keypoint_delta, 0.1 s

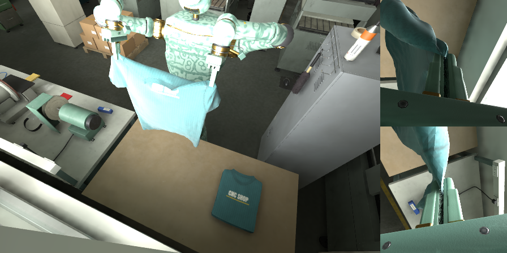R -343 505 773, -13 94 -32, -36 -35 -87, 3. L 104 502 588, -14 94 -31, -35 -34 -87, 3. Base. Camera 1283, 2 81 58, 100 -2 0

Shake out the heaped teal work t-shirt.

R500500499501502505498499497 L500500499503502504499499496 B500500500
